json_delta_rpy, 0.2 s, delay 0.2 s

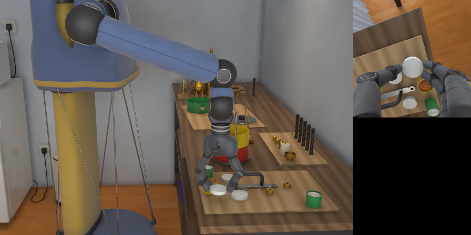R 654 -735 64, 0 0 -100, -99 15 0, 48, tips 0 -36 177, 15 35 178, -15 34 178. Base. Camera 753 -2024 677, -17 94 -29, 98 18 0

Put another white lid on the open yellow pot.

{"arm": {"position": {"x": -3.2, "y": 10.3, "z": 9.0}, "rotation": {"roll": 0.0, "pitch": 0.3, "yaw": -7.6}, "grip": 0.22}}
